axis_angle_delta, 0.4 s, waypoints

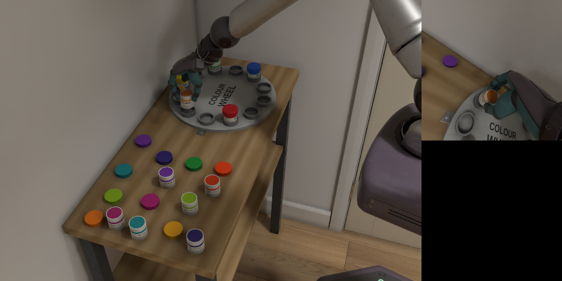R 688 -45 70, 0 0 -100, 98 17 0, 29, tips 15 25 124, 24 70 125, 7 70 125, -10 42 56, -22 42 51. Base. Camera 11 785 848, 44 -60 -66, -83 -56 -4

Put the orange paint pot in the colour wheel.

position: 0.0 0.1 -0.3; rotation: -0.22 -0.32 -0.92 0.1; gripper: 1.5; thumb: 0.1 1.3 -0.3; index: -0.1 -0.6 -0.1; middle: 0.0 -0.8 -0.2; ring: 0.0 0.0 0.0; little: 0.1 -0.1 0.1
base: 0.0 0.0 0.0
